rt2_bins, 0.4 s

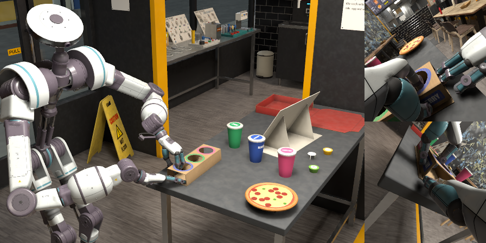R 579 84 782, 23 13 -96, 35 91 21, 35, tips 72 128 92, 37 177 119, 6 190 126. L 551 243 856, 15 0 -99, -99 2 -15, 0, tips 22 -42 151, 30 -61 151, 6 -60 152. Base. Camera 1665 -1343 1878, -52 77 -37, 83 55 -2

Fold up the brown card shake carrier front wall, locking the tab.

0 128 128 128 128 128 128 211 128 128 128 128 128 128 128 128 128 133 128 127 128 128 128 255 128 128 128 128 127 129 128 128 127 128 128 128
